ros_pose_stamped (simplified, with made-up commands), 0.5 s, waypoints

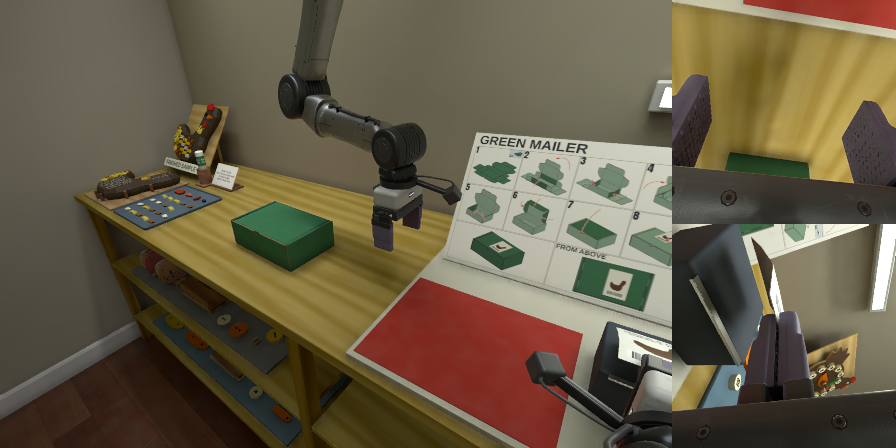R -10 -336 152, 95 30 -14, 13 5 99, 0. L 12 86 140, 0 0 -100, -96 -27 0, 94. Base. Camera -411 -368 478, 47 76 -45, 83 -55 -7
right_pose: {position: {x: -0.0096, y: -0.3359, z: 0.1516}, orientation: {x: 0.445, y: 0.609, z: 0.528, w: 0.390}}
right_gripper: {position: 0.0001}
left_pose: {position: {x: 0.0117, y: 0.0857, z: 0.1398}, orientation: {x: -0.798, y: 0.602, z: -0.002, w: 0.001}}
left_gripper: {position: 0.0940}
base: {forward: 0.0000, left: 0.0000, turn_left: 0.000}

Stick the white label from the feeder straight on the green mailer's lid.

right_pose: {position: {x: -0.0088, y: -0.1505, z: 0.1560}, orientation: {x: 0.500, y: 0.598, z: 0.479, w: 0.403}}
right_gripper: {position: 0.0000}
left_pose: {position: {x: 0.0119, y: 0.0863, z: 0.1398}, orientation: {x: -0.798, y: 0.602, z: -0.001, w: 0.001}}
base: {forward: 0.0000, left: 0.0001, turn_left: 0.000}
